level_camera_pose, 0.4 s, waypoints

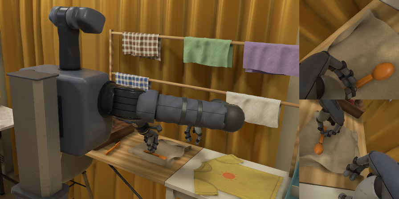R 227 568 1279, 0 100 0, -59 0 81, 32, tips 15 23 124, 24 70 125, 6 70 125, -10 40 66, -21 39 59. L 33 660 1347, 0 100 0, -53 0 -85, 0, tips 17 -41 121, 22 -55 123, 6 -58 123, -10 -43 56, -22 -42 51. Base. Camera 680, 1 28 96, 100 -4 0
R557642570500600500441500581032t500500500i500500500m500500500r500500500l500500500 L508665587500600500447500415000t500500500i500500500m500500500r500500500l500500500 B500500500

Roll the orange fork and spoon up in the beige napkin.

Ri500501500l501500500 L508666587500600500447500415009t499509501i501491501m500494501r500502507l501502505
